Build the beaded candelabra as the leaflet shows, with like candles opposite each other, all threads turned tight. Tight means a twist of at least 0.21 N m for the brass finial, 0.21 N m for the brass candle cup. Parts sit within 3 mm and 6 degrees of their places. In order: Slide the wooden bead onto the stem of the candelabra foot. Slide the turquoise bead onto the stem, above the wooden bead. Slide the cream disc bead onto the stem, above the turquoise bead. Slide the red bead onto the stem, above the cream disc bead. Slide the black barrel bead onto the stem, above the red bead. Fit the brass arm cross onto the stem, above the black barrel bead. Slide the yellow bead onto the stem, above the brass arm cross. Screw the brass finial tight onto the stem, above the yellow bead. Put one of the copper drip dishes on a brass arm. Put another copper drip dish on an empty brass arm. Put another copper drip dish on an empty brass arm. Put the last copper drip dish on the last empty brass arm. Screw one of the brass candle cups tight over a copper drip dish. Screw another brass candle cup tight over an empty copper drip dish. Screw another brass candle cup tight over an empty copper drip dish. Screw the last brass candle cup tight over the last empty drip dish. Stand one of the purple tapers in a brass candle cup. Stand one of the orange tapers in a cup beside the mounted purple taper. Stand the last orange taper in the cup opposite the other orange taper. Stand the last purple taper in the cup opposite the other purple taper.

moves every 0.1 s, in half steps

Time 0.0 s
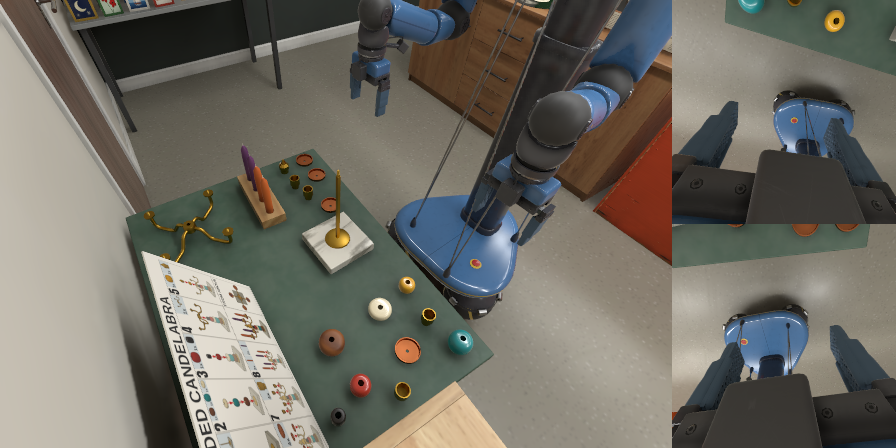C550 R521634467500600500441500581094e579598517 L579631361500600500441500581094e633593417

hold
R495504504497502502500
R486514508495504507500
R472524520493510511500
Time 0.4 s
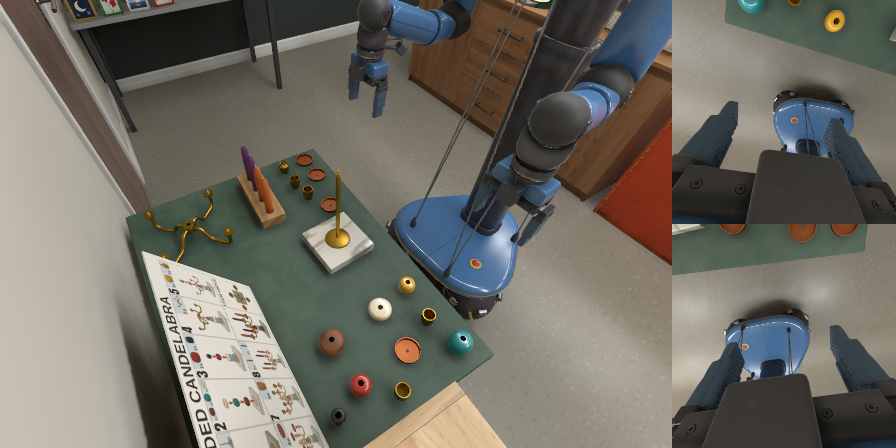C550 R519636469497600498443500582094e580598518 L579631361500600500441500581094e633593417

R458530534490514516500
R452528543489516519500
R455518546488516520500
R466508537489512519500
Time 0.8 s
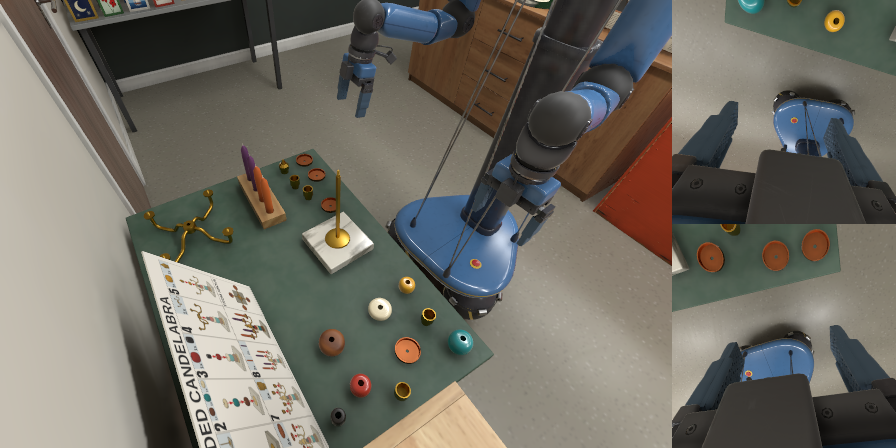C550 R509641478483598490453501588094e585600524 L579631361500600500441500581094e633593417

R480502523494508515500
R492500512497506510500
hold
R498500501
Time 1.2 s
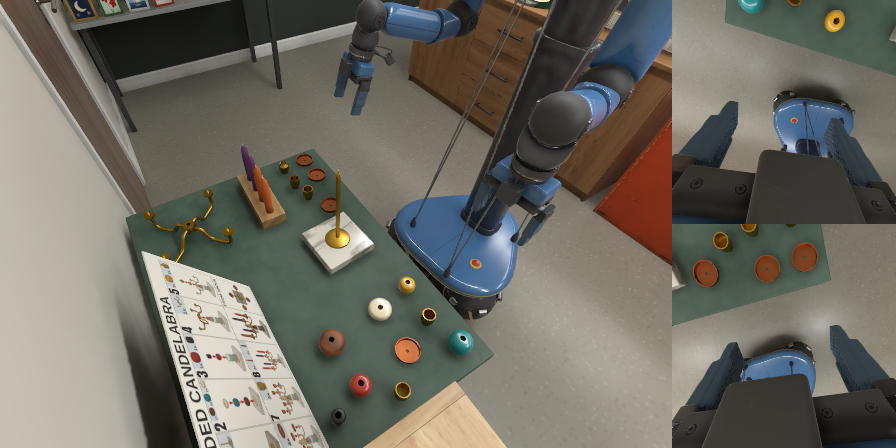C550 R507641480477597489456500590094e589600526 L579631361500600500441500581094e633593417

hold
hold
B501500500
B504501499
B509502498
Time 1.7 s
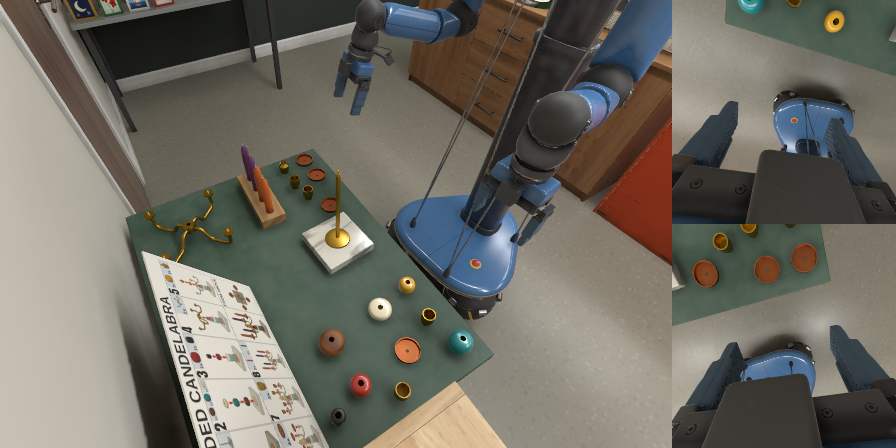C550 R507641480477597489456500590094e588600526 L579631361500600500441500581094e632593416

B514503497
R498502497500500500500 B517503497
B521504496
R499500498 B525505495
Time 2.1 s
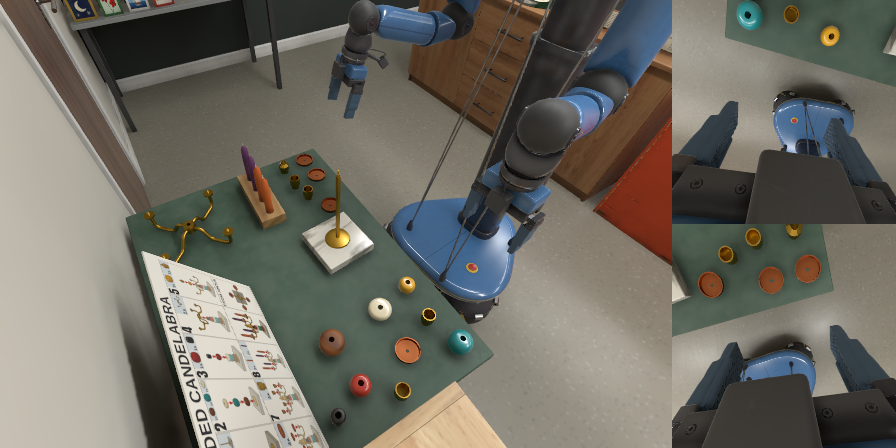C550 R502641476477597489457500590094e583600521 L572631356500600500442500581094e627593411

B528505495
B530505495
B532506494
B534507493
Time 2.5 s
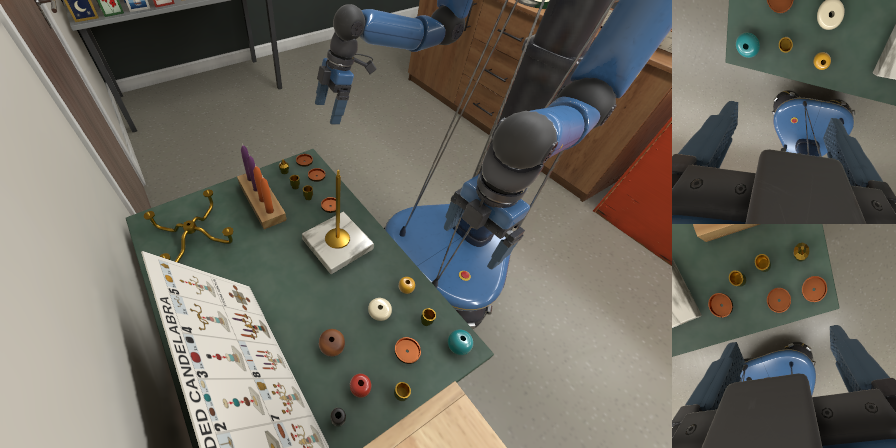C550 R492641468476597489458500591094e575600512 L561631347500600500443500582094e616593401

B536507493
B537507493
B536507493
B536507493
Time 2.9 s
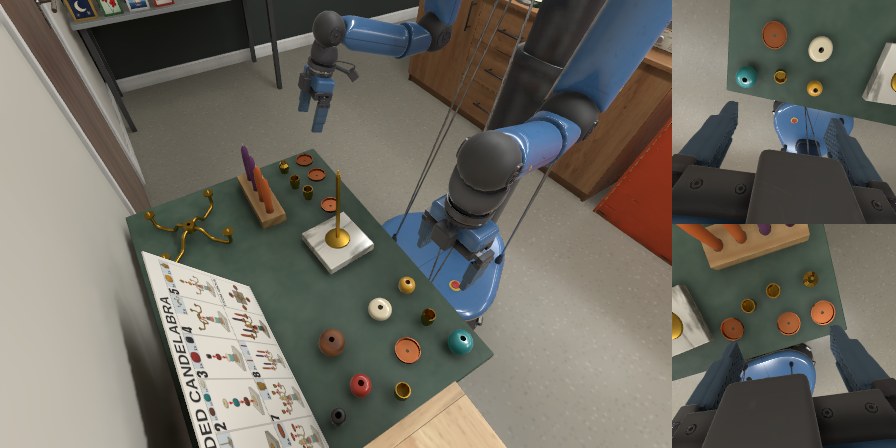C550 R480641459476597490460500592094e564600502 L546631337500600500445500583094e603593390

B535506493
L501498502 B534506493
B531506494
B529506494
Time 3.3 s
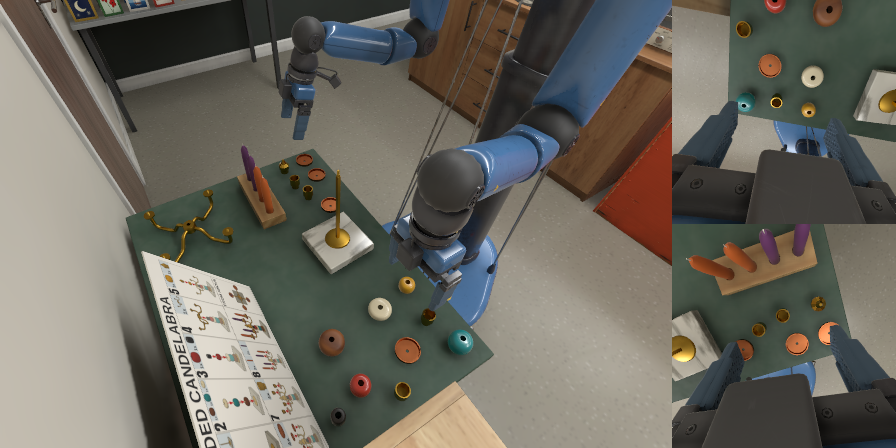C550 R469641452476597491462500593094e553600492 L532631328500600500447500585094e590593380

B526505495
B524504496
B520504496
B515503497
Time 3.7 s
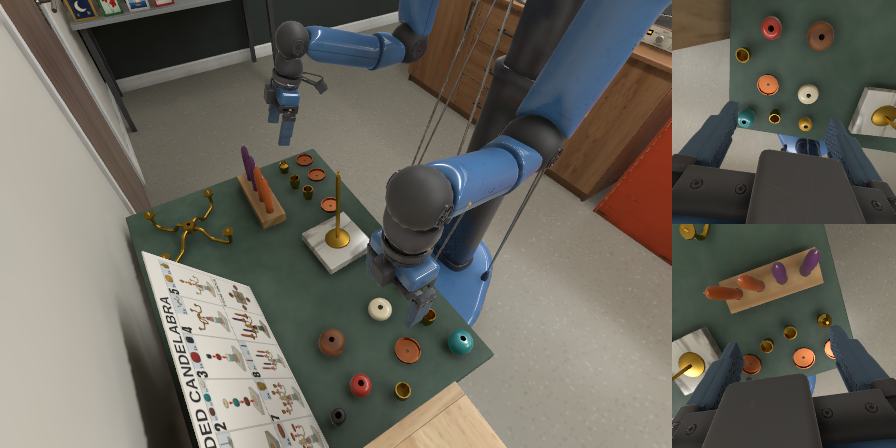C550 R461641446476597491463500593094e546600486 L523631322500600500448500585094e581593373

B511502498
B507501499
hold
hold
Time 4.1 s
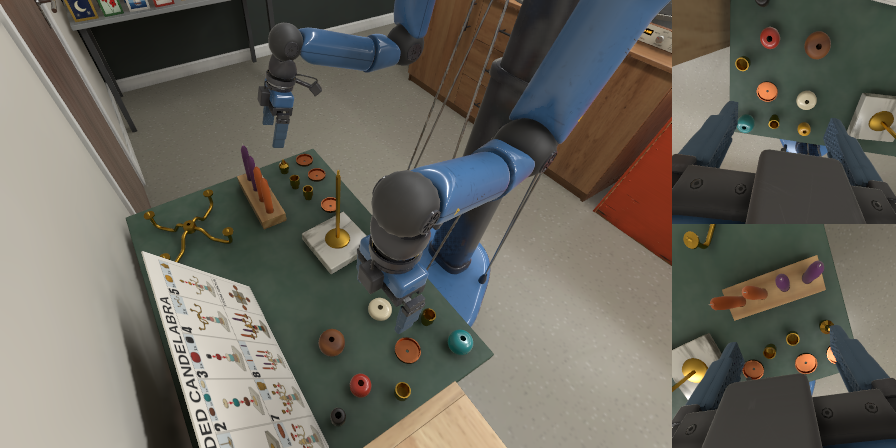C550 R458641445476597491464500593094e544600484 L520631320500600500448500585094e578593371

hold
hold
hold
hold
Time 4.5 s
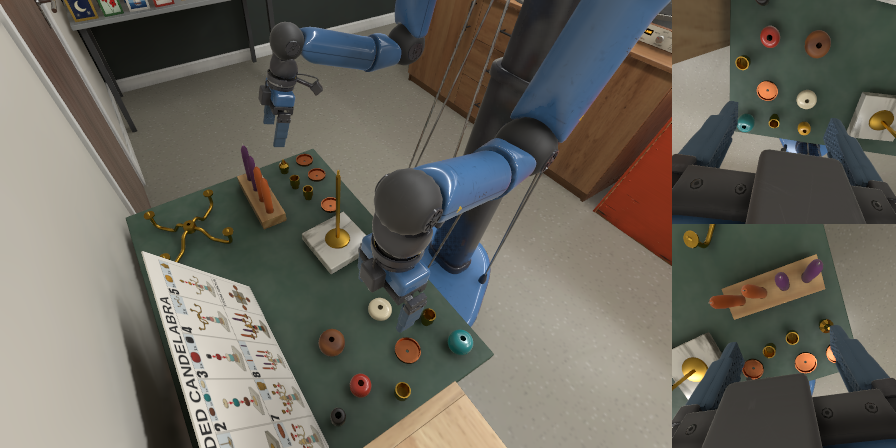C550 R459641445476597491464500593094e544600484 L520631320500600500448500585094e578593371

R500504500 L500504500
R500512500e500512500 L500512500e500512500
R501524502e500528500 L501524502e500528500
R501536502e500540500 L501536502e500540500
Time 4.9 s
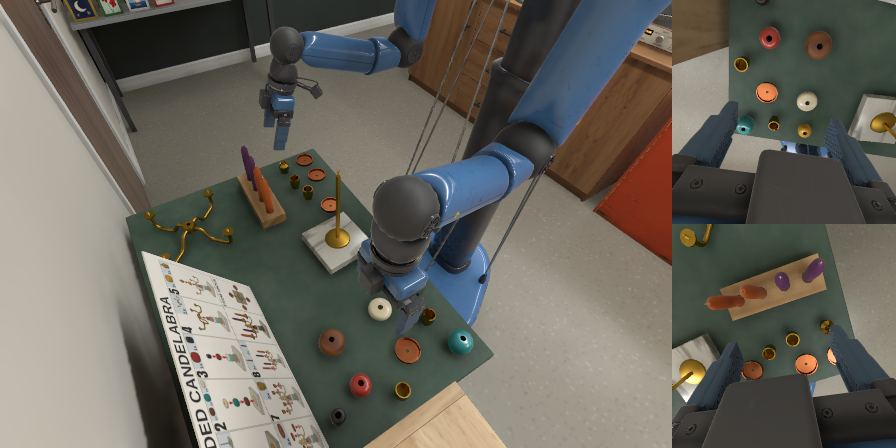C550 R459644445476597491464500593094e544603484 L520634320500600500448500585094e578596371

R500548500e500542500 L500546500e500542500
R499554498e501542502 L499554498e501542502
R499546498e500540500 L500548500e501542502
R500538500e500540500 L500540500e500540500
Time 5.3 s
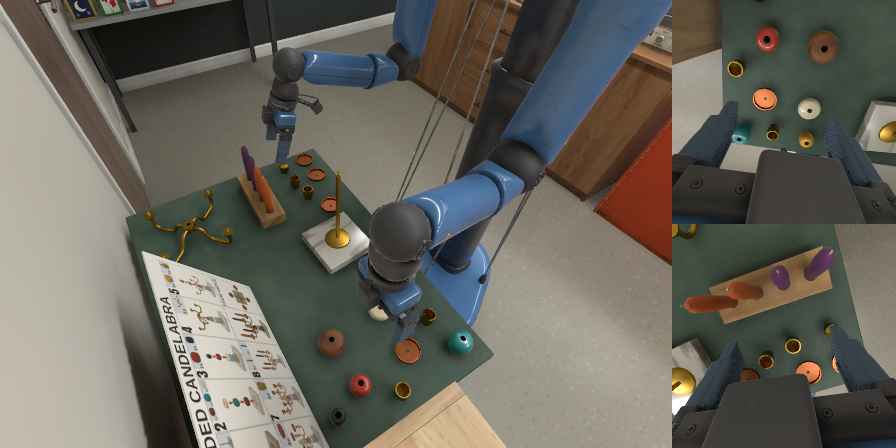C550 R459655445476597491464500593094e544612484 L520645320500600500448500585094e579605371

R501538502e500540500 L500536500e500540500
R501540502e500540500 L500538500e500540500
R500538500e500540500 L500538500e500540500
R500536500e500540500 L500538500e500540500
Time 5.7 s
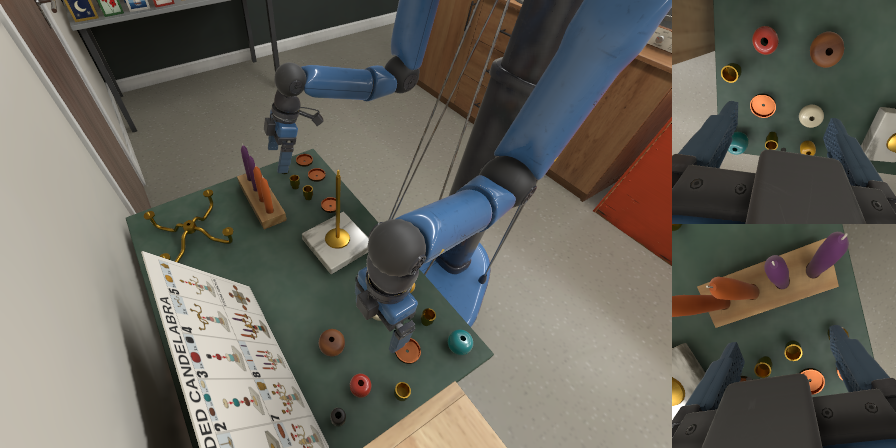C550 R459664445476597491464500593094e544621484 L520654320500600500448500585094e579614371

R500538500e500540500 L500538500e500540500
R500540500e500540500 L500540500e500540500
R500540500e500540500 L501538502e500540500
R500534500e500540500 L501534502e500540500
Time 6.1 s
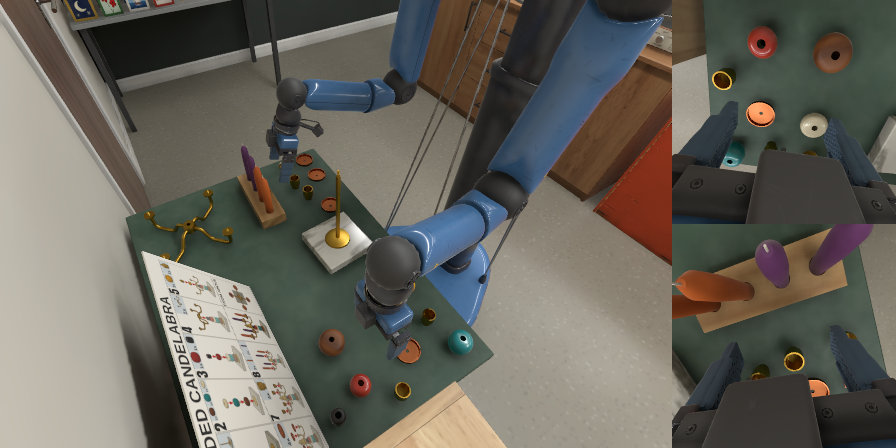C550 R459673445476597491464500593094e544630484 L520663320500600500448500585094e579623371

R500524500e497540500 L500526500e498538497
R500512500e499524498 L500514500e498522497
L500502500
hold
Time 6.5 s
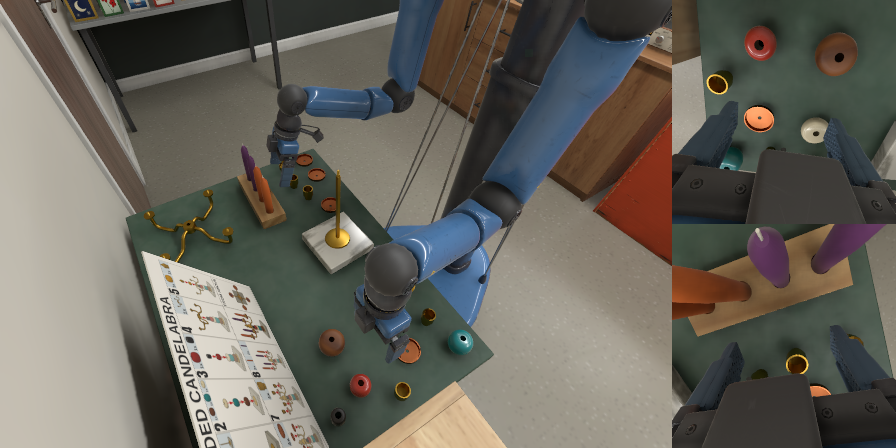C550 R459676445476597491464500593094e544635484 L520666320500600500448500585094e578628371

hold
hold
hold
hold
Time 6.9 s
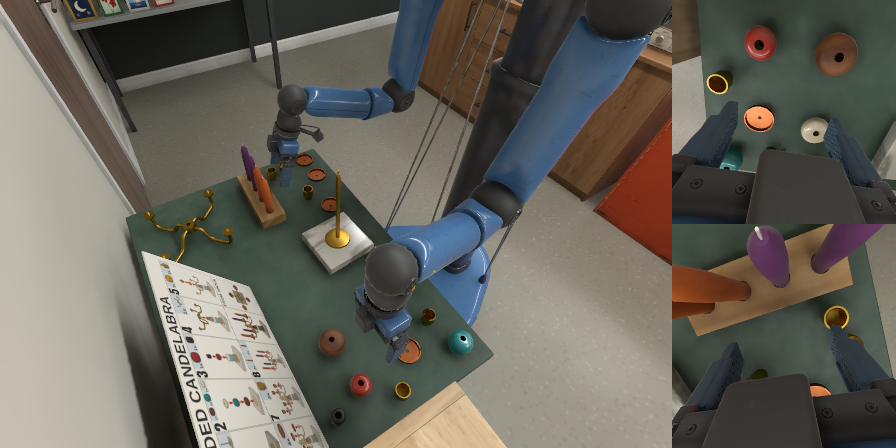C550 R459676445476597491464500593094e544635484 L520666320500600500448500585094e578628371

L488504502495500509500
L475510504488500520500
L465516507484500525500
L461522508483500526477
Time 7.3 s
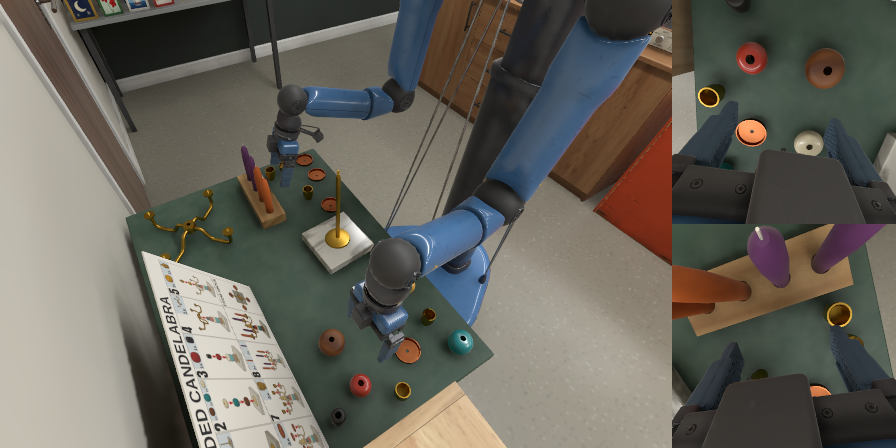C550 R459676445476597491464500593094e544635484 L515668321488599493448500585094e582630375

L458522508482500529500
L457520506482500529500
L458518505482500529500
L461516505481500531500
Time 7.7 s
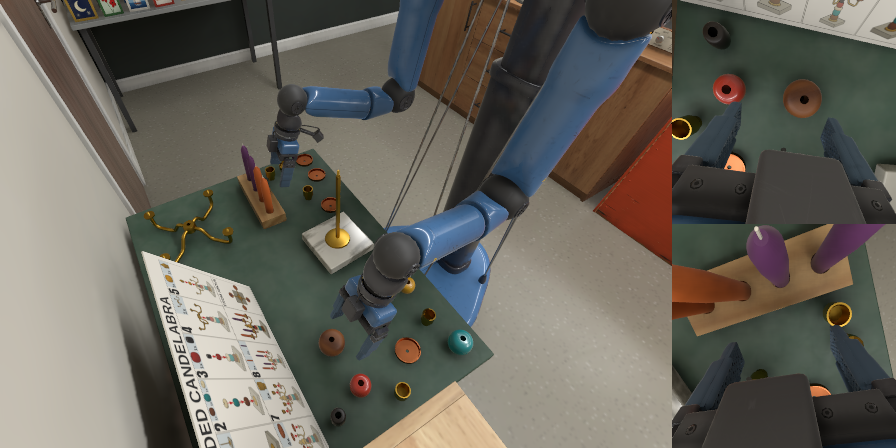C550 R459676445476597491464500593094e544635484 L506673322467592480448500585080e588632381

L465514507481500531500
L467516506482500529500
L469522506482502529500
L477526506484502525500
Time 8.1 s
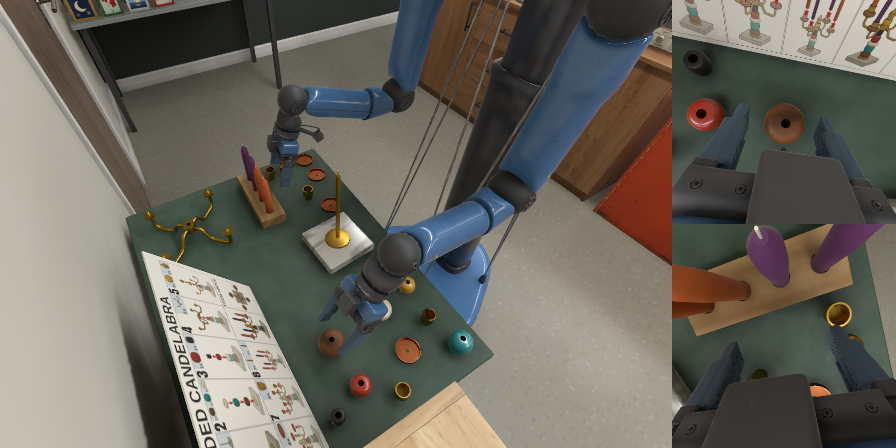C550 R459676445476597491464500593094e544635484 L498677324448580469448500586071e595634387

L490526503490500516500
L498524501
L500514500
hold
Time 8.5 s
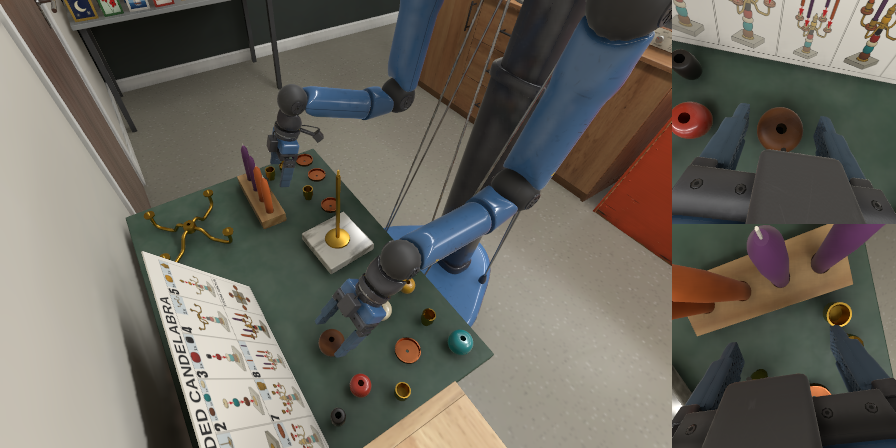C550 R459676445476597491464500593094e544635484 L497681324443574465448500586071e597635389

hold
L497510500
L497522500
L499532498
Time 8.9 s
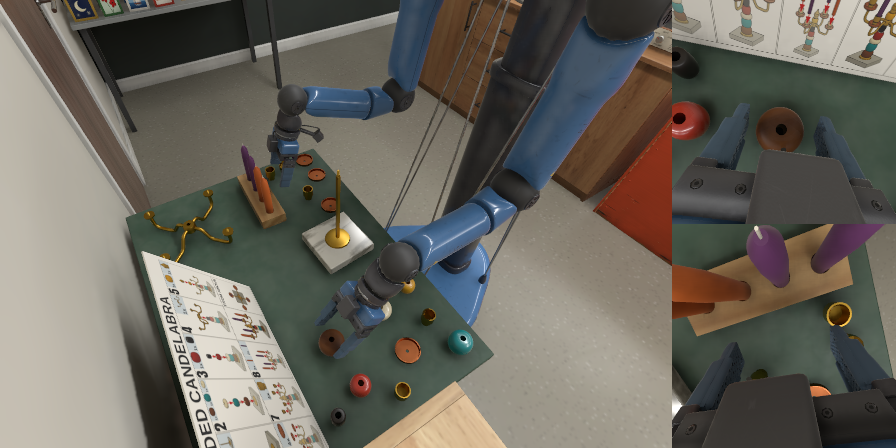C550 R459676445476597491464500593094e544635484 L496684324443574465448500586071e596634388

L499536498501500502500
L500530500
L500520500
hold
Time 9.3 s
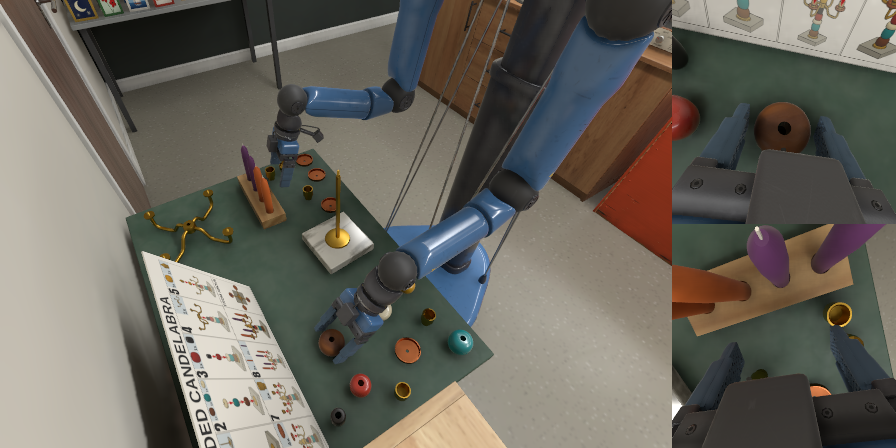C550 R459676445476597491464500593094e544635484 L496690324442574466448499586071e596634388

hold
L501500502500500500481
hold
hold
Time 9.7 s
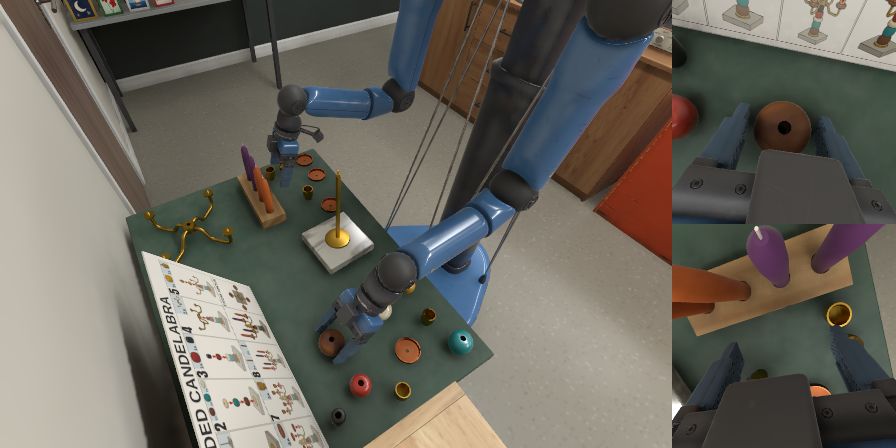C550 R459676445476597491464500593094e544635484 L496691324442574466448499586066e596634388

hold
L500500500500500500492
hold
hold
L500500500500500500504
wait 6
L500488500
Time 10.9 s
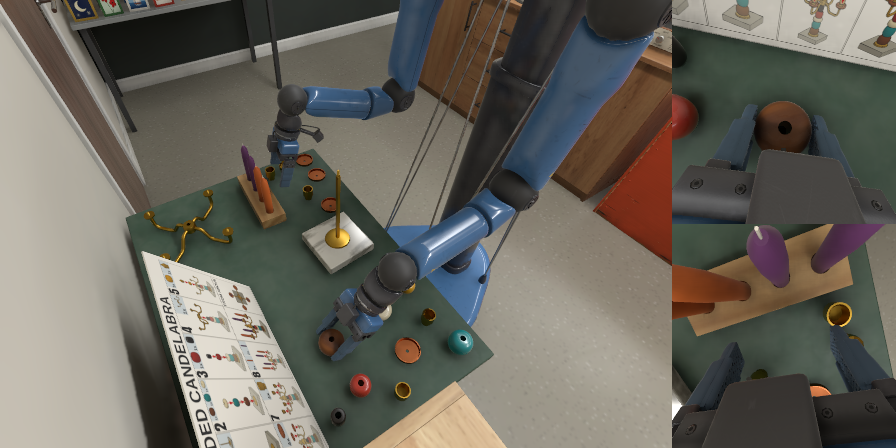C550 R459676445476597491464500593094e544635484 L496691324442574466448499586056e596634388

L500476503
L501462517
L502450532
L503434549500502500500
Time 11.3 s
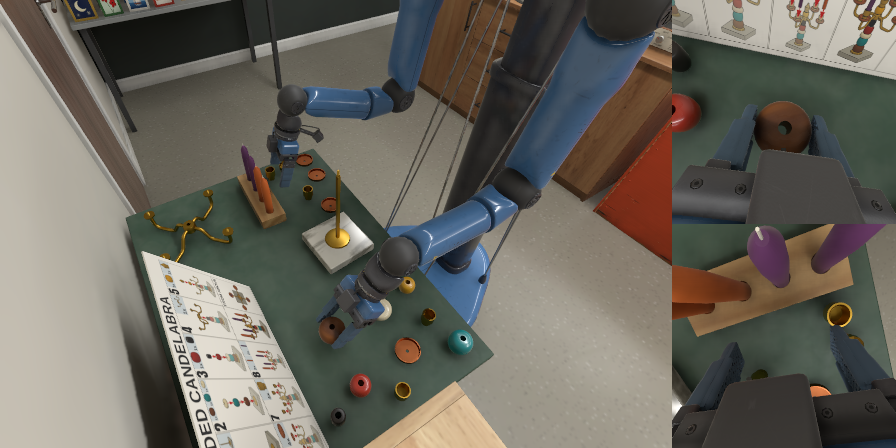C550 R459676445476597491464500593094e544635484 L497681329442574466449500586056e598635390

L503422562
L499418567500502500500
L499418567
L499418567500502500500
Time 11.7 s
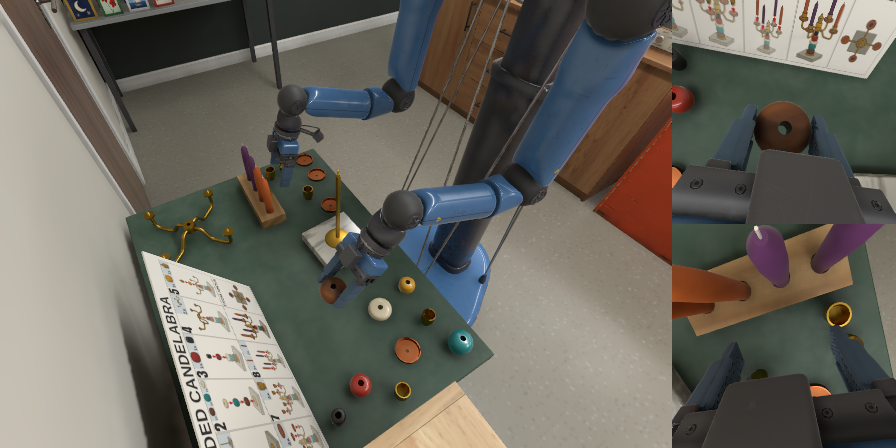C550 R459676445476597491464500593094e544635484 L497663343442574466450500586056e603635393

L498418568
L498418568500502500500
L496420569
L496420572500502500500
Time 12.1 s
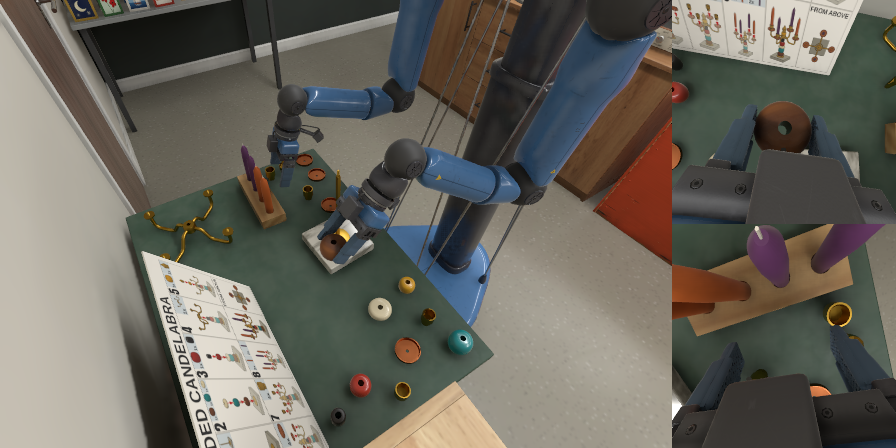C550 R459676445476597491464500593094e544635484 L497645359442574467450500587056e603635394

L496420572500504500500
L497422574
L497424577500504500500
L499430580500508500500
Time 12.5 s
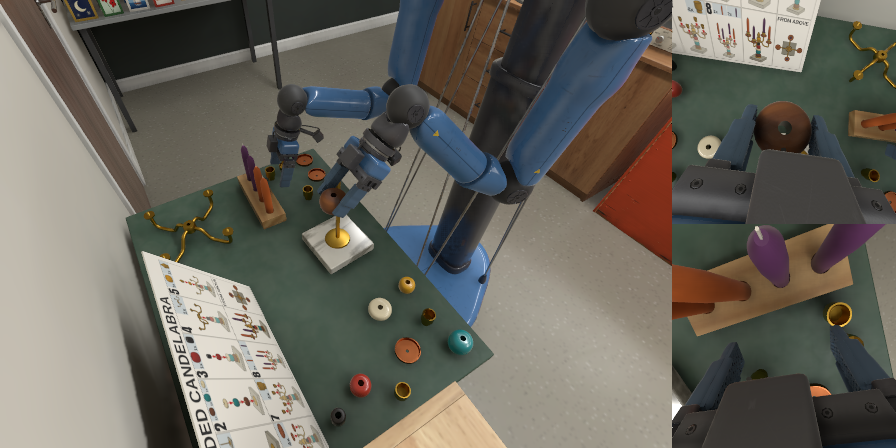C550 R459676445476597491464500593094e544635484 L497629375440574468453500588056e596635394

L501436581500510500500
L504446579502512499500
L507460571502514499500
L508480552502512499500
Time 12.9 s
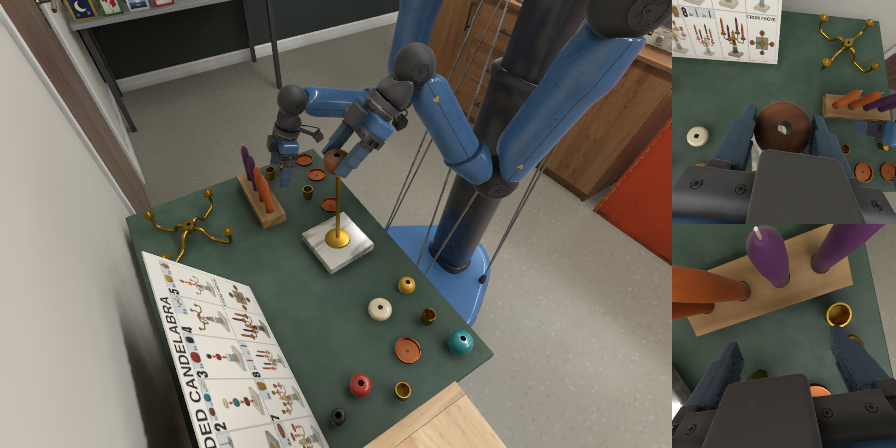C550 R459676445476597491464500593094e544635484 L498618391438574474461500592056e589634397

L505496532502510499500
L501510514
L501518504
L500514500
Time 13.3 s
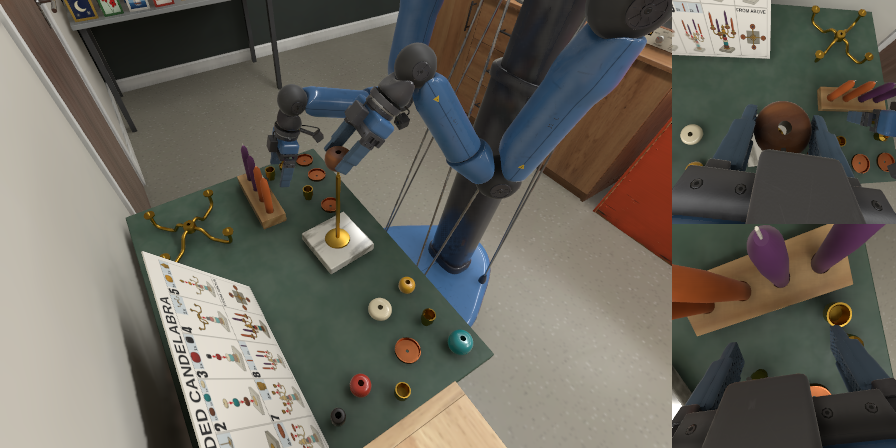C550 R459676445476597491464500593094e544635484 L499621394438575476464500593056e590634397

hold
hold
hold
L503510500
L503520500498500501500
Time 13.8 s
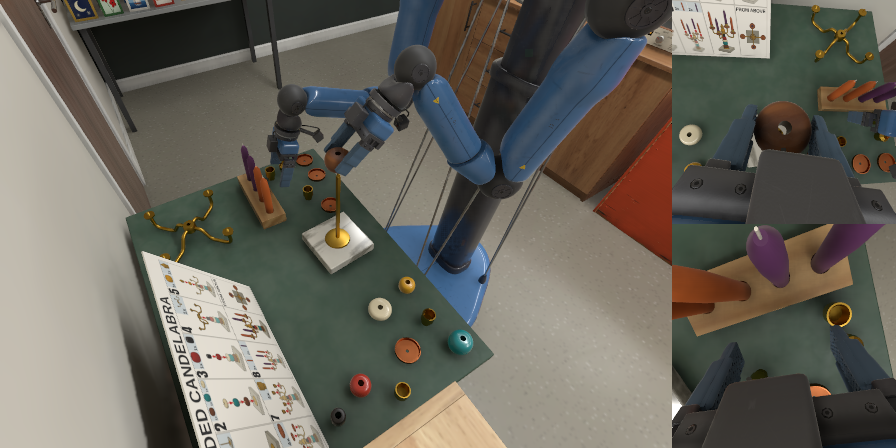C550 R459676445476597491464500593094e544635484 L499622394438575476464500593056e592634397

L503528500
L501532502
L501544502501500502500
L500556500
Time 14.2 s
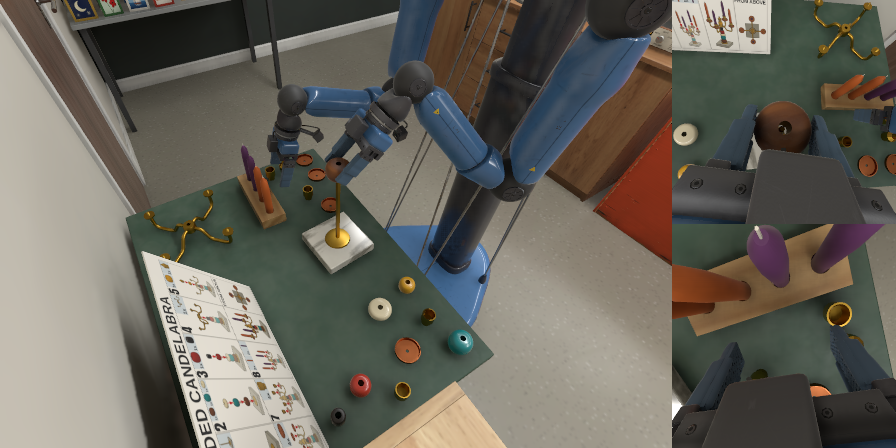C550 R459676445476597491464500593094e544635484 L499630394437574476464500593056e598635396

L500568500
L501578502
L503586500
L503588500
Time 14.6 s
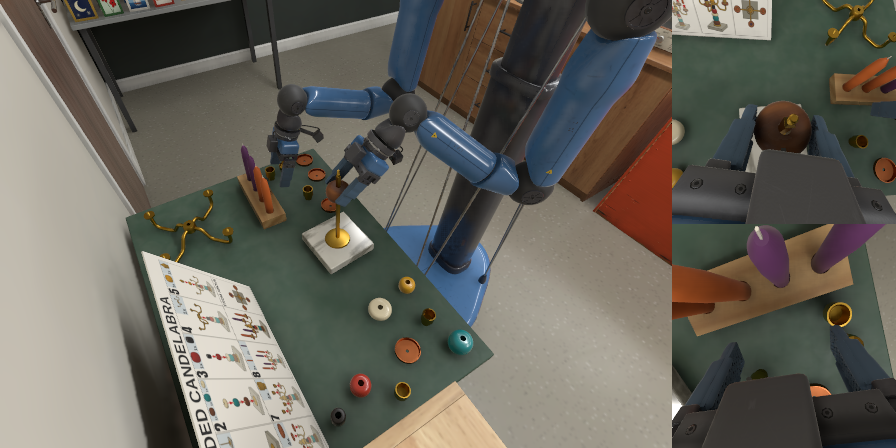C550 R459676445476597491464500593094e544635484 L499647394437574476464500593056e608635394

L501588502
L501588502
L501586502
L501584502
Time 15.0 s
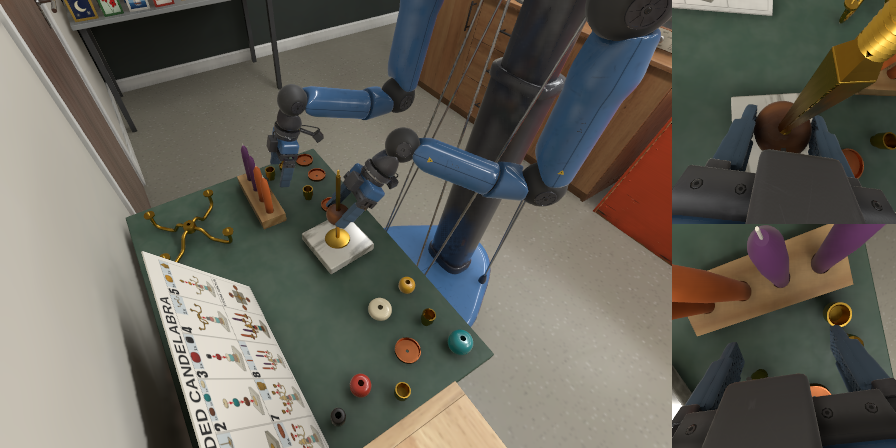C550 R459676445476597491464500593094e544635484 L499666394437574476464500593056e614635393

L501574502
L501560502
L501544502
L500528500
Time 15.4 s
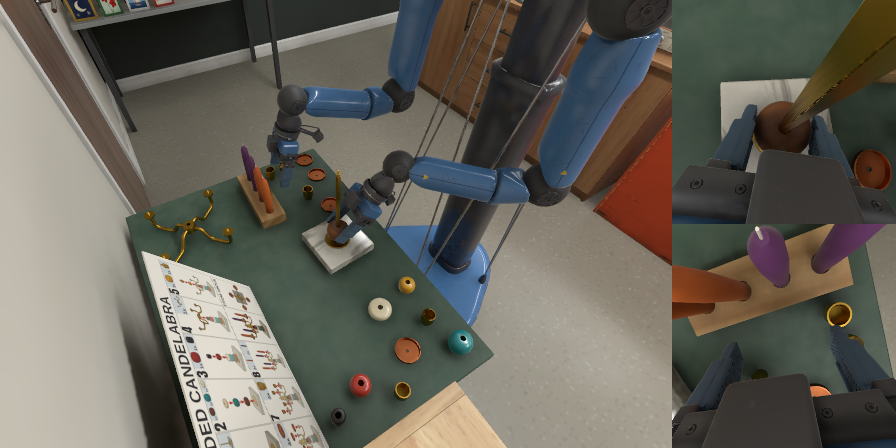C550 R459676445476597491464500593094e544635484 L499680394437574476464500593056e615635393

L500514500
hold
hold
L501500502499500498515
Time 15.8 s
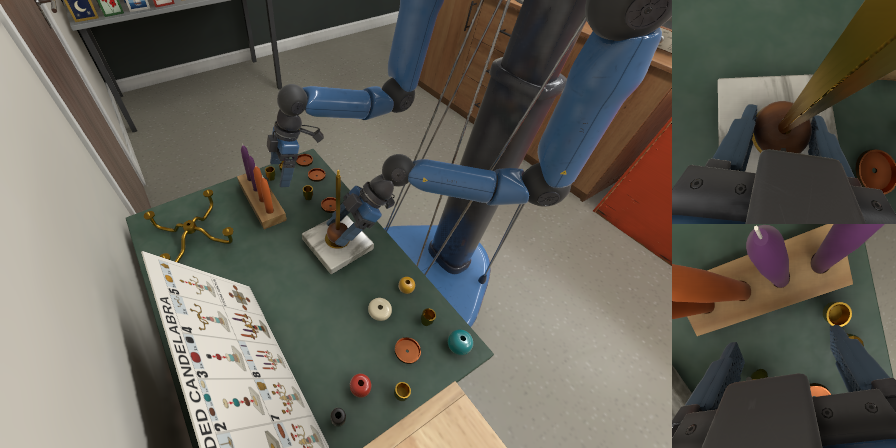C550 R459676445476597491464500593094e544635484 L499682394437574476464500593056e615635393

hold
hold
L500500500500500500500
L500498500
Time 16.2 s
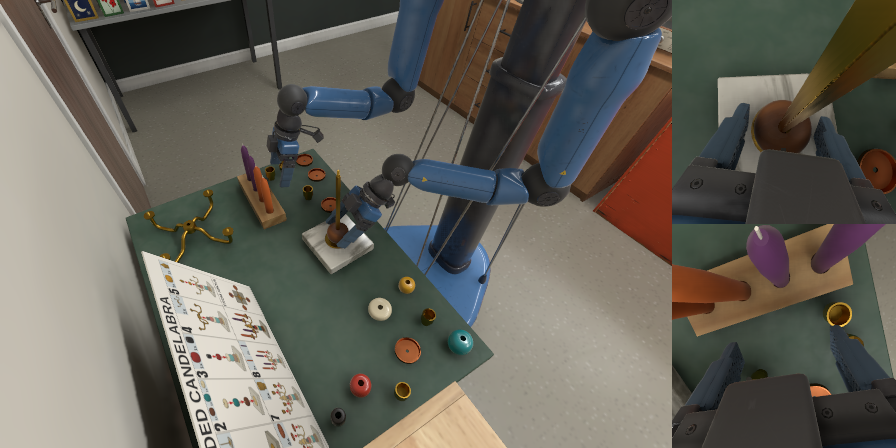C550 R459676445476597491464500593094e544635484 L500682394437574476464500593071e615635393

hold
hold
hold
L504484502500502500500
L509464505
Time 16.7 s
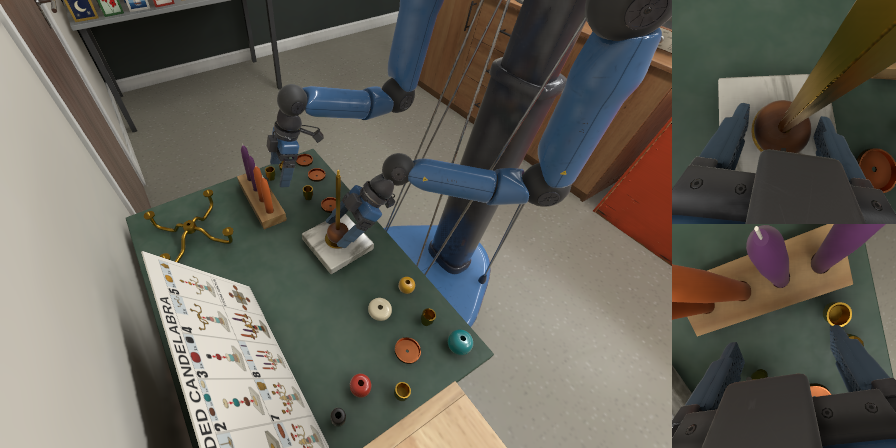C550 R459676445476597491464500593094e544635484 L500681394437574476464500593071e615635393

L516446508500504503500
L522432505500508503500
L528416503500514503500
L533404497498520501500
